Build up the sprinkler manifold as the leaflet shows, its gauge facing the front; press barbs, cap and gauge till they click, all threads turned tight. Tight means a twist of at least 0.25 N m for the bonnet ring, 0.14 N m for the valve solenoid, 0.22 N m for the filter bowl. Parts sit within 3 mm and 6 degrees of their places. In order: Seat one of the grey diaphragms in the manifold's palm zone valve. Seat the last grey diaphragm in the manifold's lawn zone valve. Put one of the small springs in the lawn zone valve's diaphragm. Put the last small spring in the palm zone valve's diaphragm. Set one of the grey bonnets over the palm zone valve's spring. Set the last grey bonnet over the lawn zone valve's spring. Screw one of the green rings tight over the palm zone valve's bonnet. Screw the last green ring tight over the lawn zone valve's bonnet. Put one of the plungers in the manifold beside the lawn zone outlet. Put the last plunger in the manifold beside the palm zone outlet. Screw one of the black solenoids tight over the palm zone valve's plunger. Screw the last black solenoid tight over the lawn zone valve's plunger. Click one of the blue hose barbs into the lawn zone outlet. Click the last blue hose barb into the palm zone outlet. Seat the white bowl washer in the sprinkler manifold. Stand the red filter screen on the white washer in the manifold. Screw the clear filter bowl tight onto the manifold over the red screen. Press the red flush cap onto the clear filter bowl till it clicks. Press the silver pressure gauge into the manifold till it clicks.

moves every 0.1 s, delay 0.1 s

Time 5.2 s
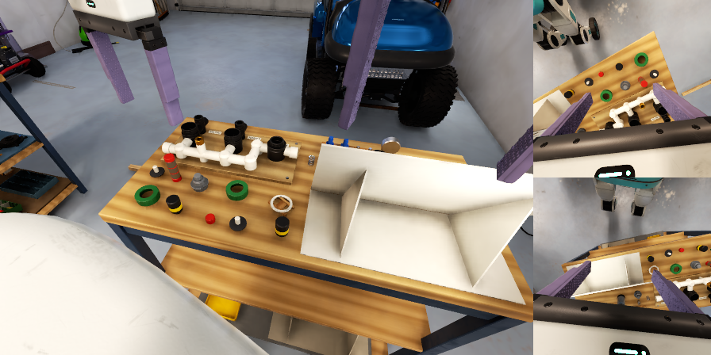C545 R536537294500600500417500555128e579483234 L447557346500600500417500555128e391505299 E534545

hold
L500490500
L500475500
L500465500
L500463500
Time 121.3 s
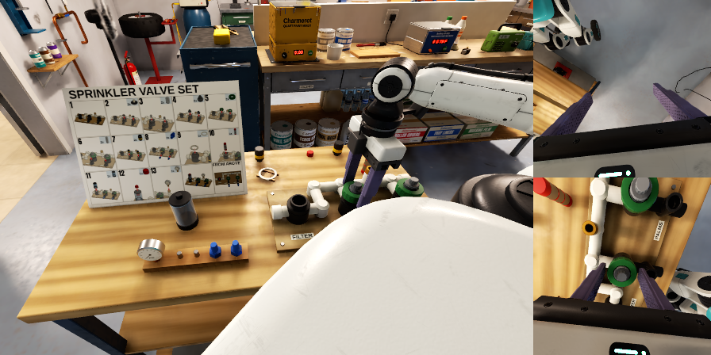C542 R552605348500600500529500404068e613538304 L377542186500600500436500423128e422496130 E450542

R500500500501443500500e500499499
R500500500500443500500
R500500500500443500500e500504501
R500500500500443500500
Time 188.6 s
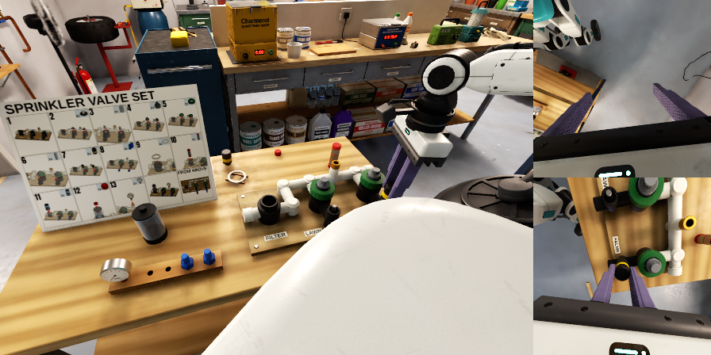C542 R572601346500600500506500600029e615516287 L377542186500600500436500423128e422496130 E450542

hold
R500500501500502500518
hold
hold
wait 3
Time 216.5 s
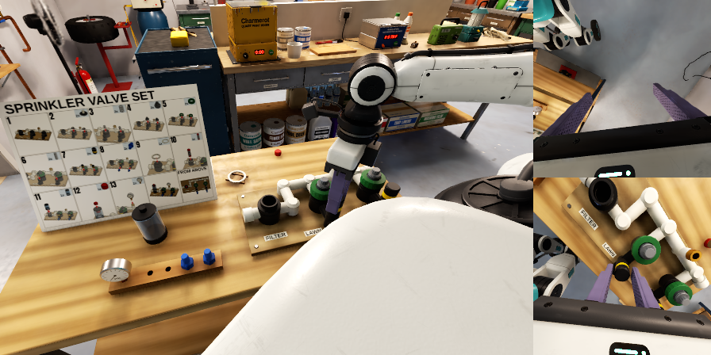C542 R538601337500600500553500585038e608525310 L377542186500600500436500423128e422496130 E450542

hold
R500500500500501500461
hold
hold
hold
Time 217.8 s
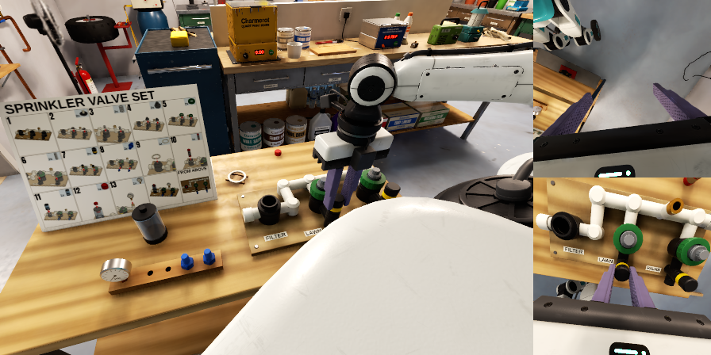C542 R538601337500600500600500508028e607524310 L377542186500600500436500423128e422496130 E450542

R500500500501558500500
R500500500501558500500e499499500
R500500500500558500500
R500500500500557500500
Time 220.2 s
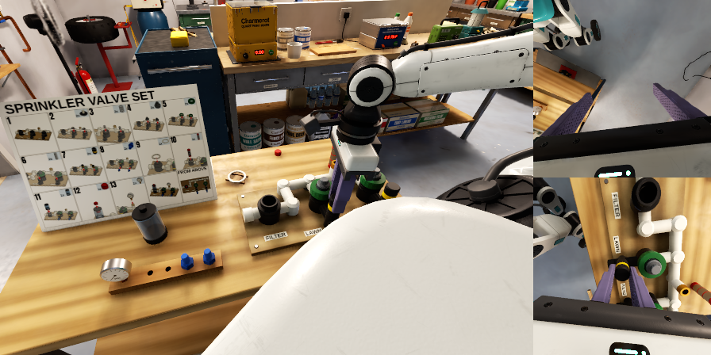C542 R538601337501600500502500600029e605515310 L377542186500600500436500423128e422496130 E450542

hold
R500500501500502500510
hold
hold
hold
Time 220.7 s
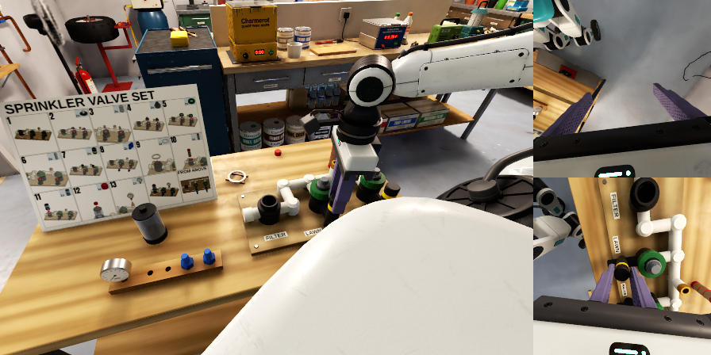C542 R538601337501600500503500600039e605515310 L377542186500600500436500423128e422496130 E450542

R500500499
hold
R500494499e503503498
R500483500
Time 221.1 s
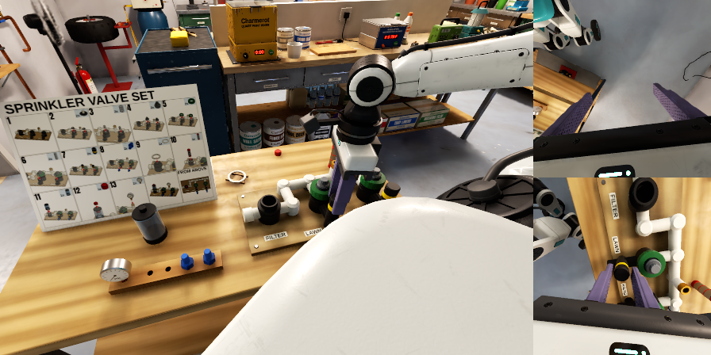C542 R538601337501600500504500600039e605515310 L377542186500600500436500423128e422496130 E450542

R496479499500496500500
R490484497500488500500
R479489494500475500500
R466490490500461500500
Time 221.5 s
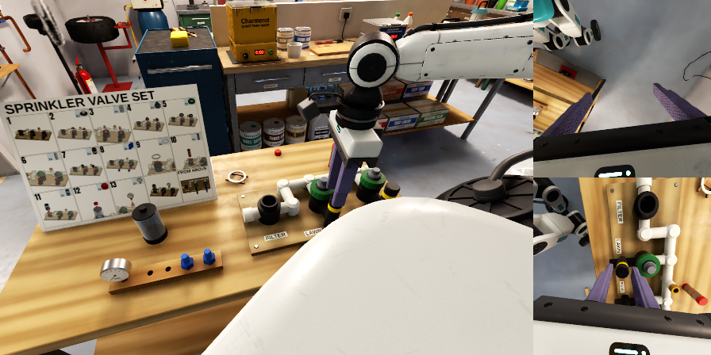C542 R533593336500600500484500599039e604518313 L377542186500600500436500423128e422496130 E450542

R457492486500452500500
R453494485499448500500
R453496485499447500500
R453498486500448500500e434559543
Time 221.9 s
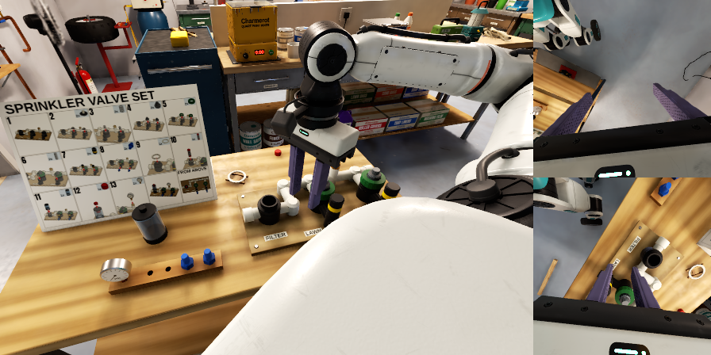C542 R516590330500600500425500567039e593533329 L377542186500600500436500423128e422496130 E450542

R451499485500448500500e432533532
R450500484500446500500e439506524
R450503483500445500500e445488517
R451506483500444500500e448484512
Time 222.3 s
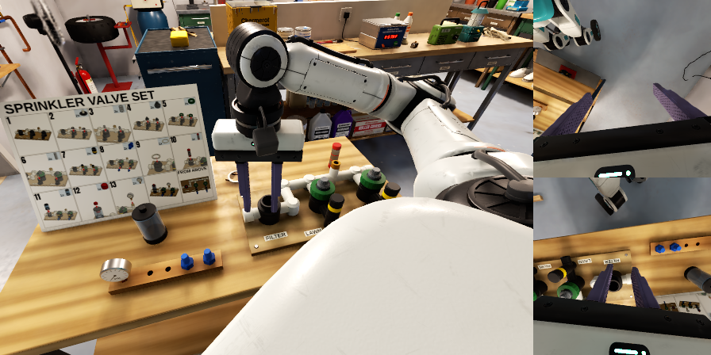C542 R495589323501600500400501491039e564548344 L377542186500600500436500423128e422496130 E450542

R451509484500444501500e451487507
R452513484499445501500e453495503
R454516484499445501500e455504499
R457522485499446501500e459511496
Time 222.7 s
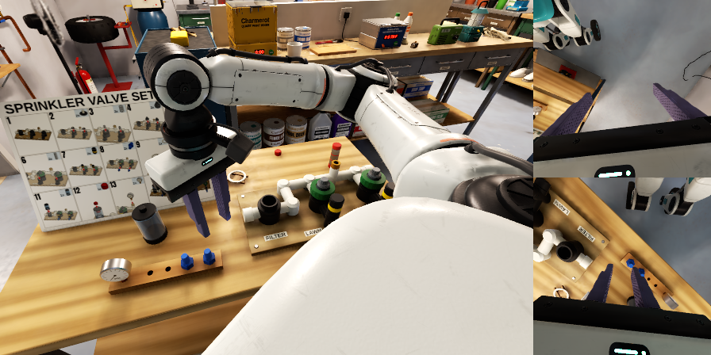C542 R471595315501600501451501413039e536544347 L377542186500600500436500423128e422496130 E450542

R463526487499451501500e466513494
R475526490499461501500e479512495
R486521494500473501500
R495512498500487501500
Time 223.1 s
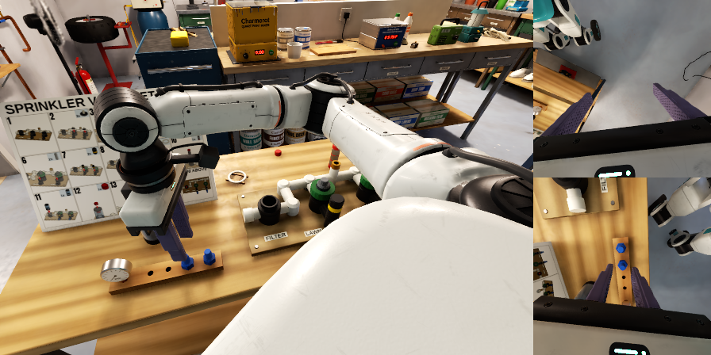C542 R459605311502600501510501400039e524549345 L377542186500600500436500423128e422496130 E450542

hold
hold
R500512499500500501491
R500522499
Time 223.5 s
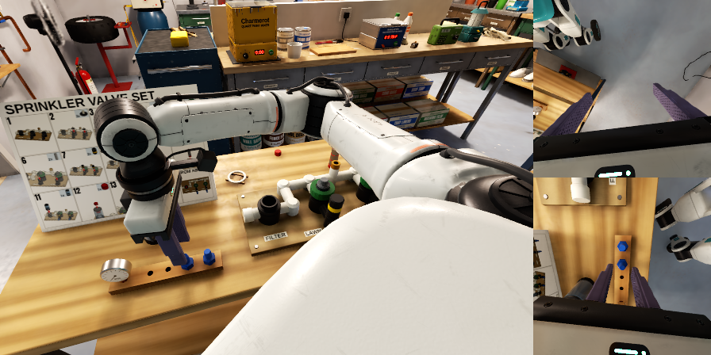C542 R459607311500600501513501401039e524549345 L377542186500600500436500423128e422496130 E450542

R501523500
R500518501
R500511500
hold
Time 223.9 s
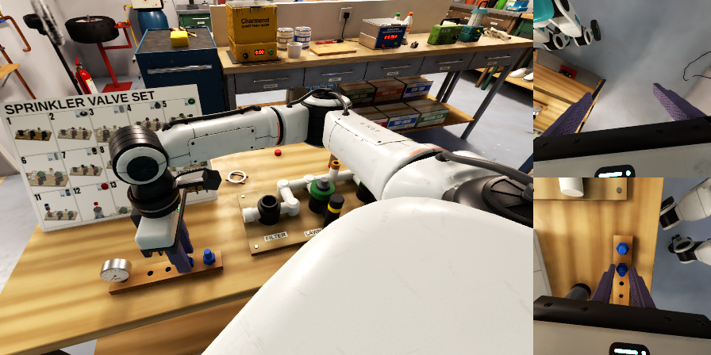C542 R459616311500600500513500401030e525554345 L377542186500600500436500423128e422496130 E450542

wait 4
R500500500500500500470
hold
hold
hold
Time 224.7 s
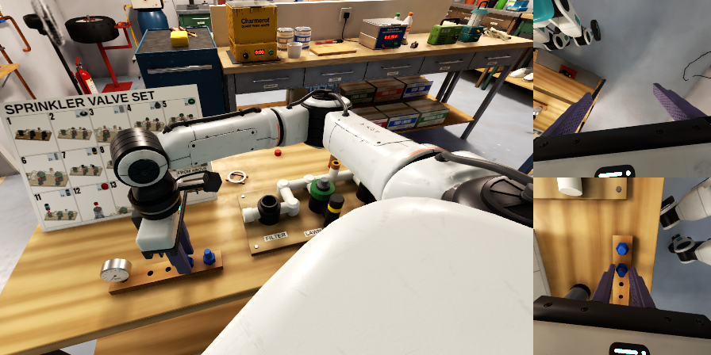C542 R459616310500600501513501401021e525554344 L377542186500600500436500423128e422496130 E450542

hold
hold
R500494500
R500485500
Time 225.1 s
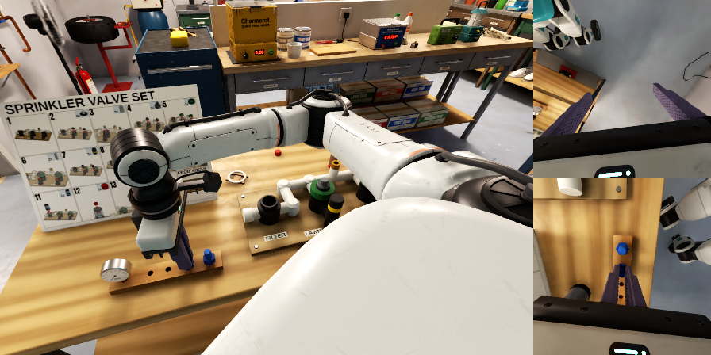C542 R459616310500600501513501401011e525554344 L377542186500600500436500423128e422496130 E450542

R499480504
R498481510
R496481520
R494477531
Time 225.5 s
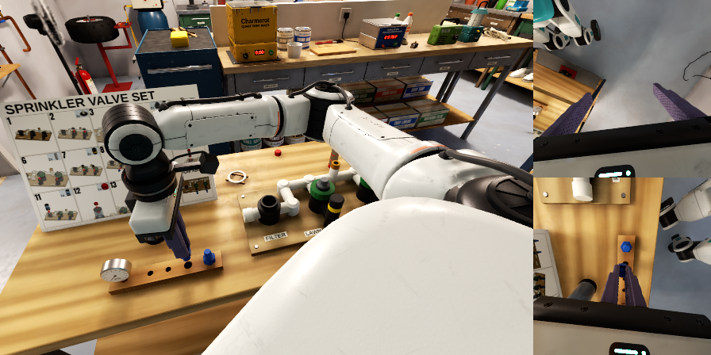C542 R458607315500600500513500401011e526550345 L377542186500600500436500423128e422496130 E450542

R492474539
R491473543500500500500
R491473544
R491473544
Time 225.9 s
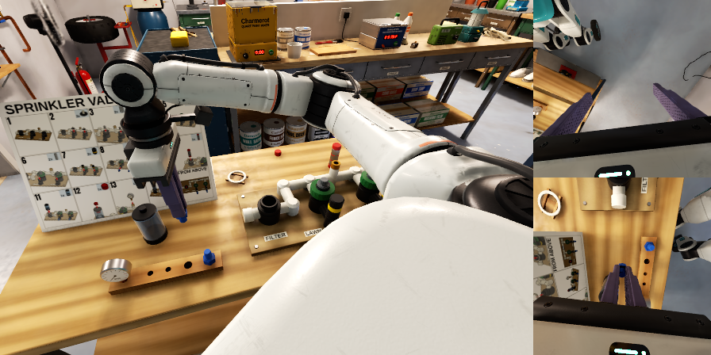C542 R454595334501600499513499401011e526544346 L377542186500600500436500423128e422496130 E450542

R491473543e494483500
R492474541e493482498
R493477536
R495482528
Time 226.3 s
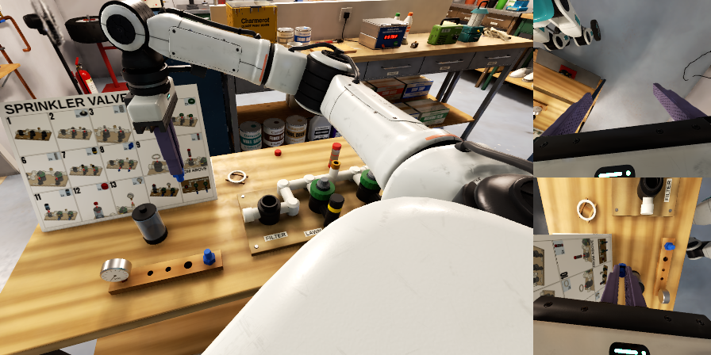C542 R451583351500600499513499401011e522537345 L377542186500600500436500423128e422496130 E450542

R497488518e496488498
R499495508
R499499502500500501500
hold
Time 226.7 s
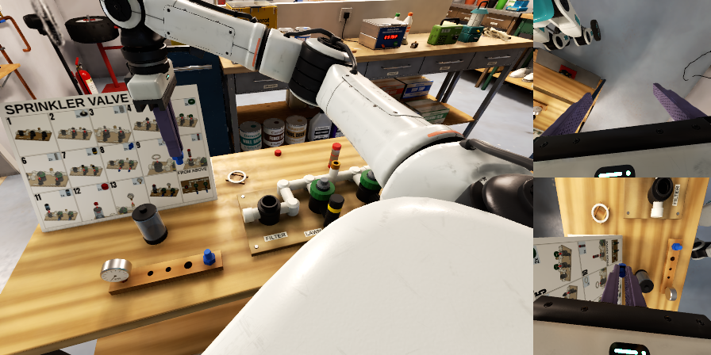C542 R450580356500600500513500401011e521534345 L377542186500600500436500423128e422496130 E450542

hold
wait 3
R499500499
hold
R500500500
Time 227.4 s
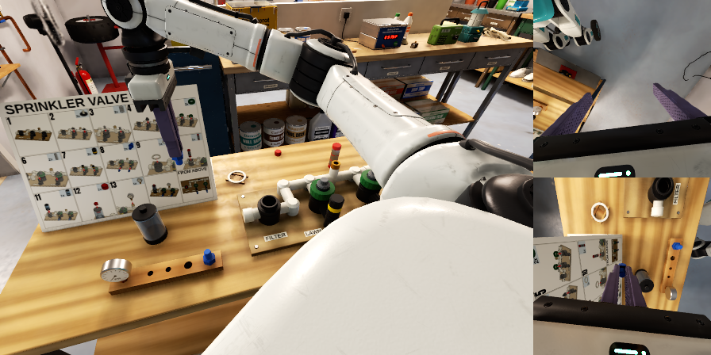C542 R449580356500600500513500401011e521534345 L377542186500600500436500423128e422496130 E450542

hold
hold
B493500495
B481500486
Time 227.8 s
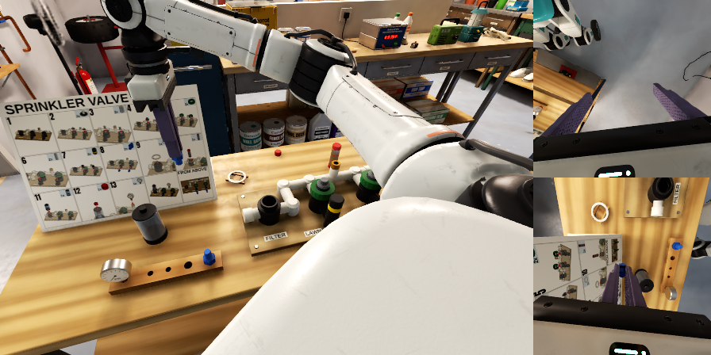C542 R449580356500600500513500401011e521534345 L377542186500600500436500423128e422496130 E450542

B468501476
R503498499 L503498499 B457501468
B448502461
B442502457
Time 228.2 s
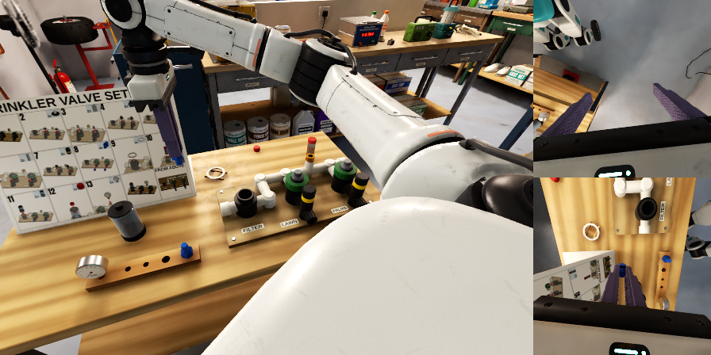C542 R450581356500600500513500401011e521534344 L377542186500600500436500423128e422496130 E450542

B439502455
L500500500 B439503455
R500500500 B442503456
B449502461
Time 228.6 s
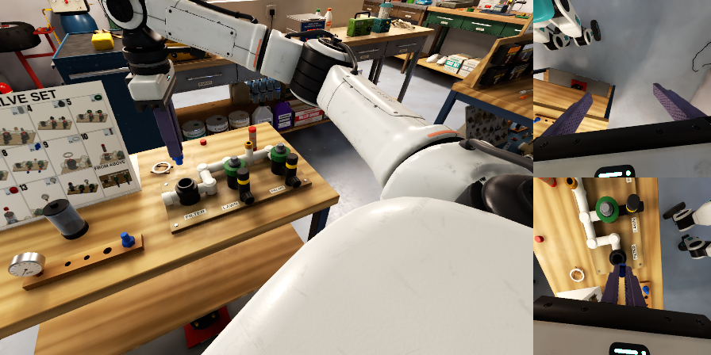C542 R450580356499600500513500401011e526534342 L377542186500600500436500423128e423496130 E450542

B458501468
B468501476
L499501500 B480501485
R498500500500500499500 L499501499
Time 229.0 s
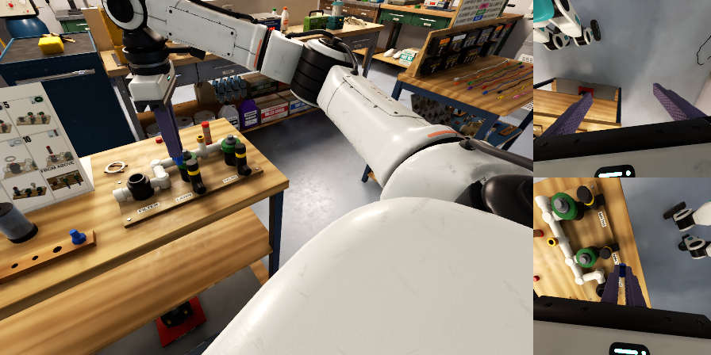C542 R449580356499600500513500401011e521534345 L377542186500600500436500423128e422496130 E450542

hold
L498501501
hold
R501499499
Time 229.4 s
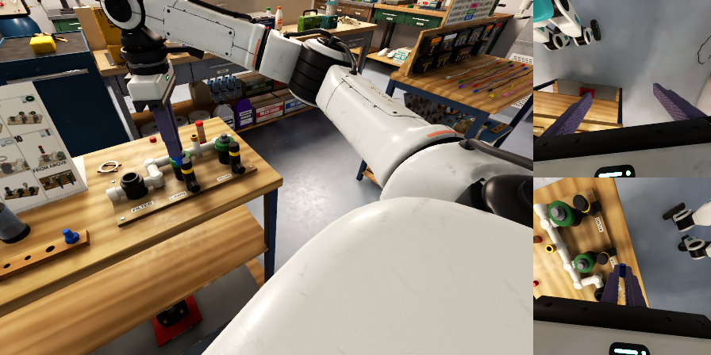C542 R450581356500600500513499401011e521534344 L377542186500600500436500423128e422496130 E450542

hold
hold
hold
hold
R508501514509494496500
